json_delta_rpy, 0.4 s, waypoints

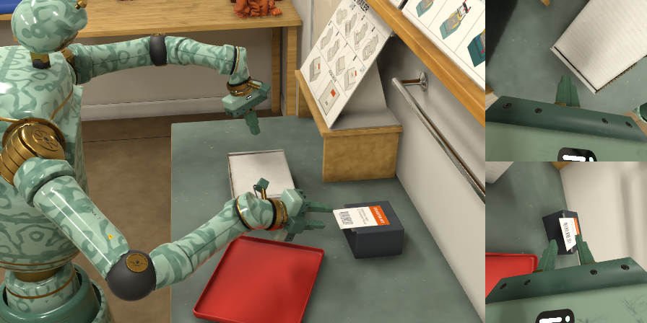R 692 -225 97, 89 29 -35, 37 -3 93, 35. L 603 158 135, 26 -2 -96, -86 -45 -22, 0. Base. Camera 350 -1391 933, 12 86 -50, 99 -15 -3

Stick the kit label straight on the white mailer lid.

{"right": {"position": {"x": 34.3, "y": 2.8, "z": -22.7}, "rotation": {"roll": 0.0, "pitch": -4.7, "yaw": -0.5}, "grip": 0.29}, "left": {"position": {"x": 0.0, "y": 0.0, "z": -0.1}}, "base": {"forward": 0.0, "left": -0.2, "turn_left": 0.0}}
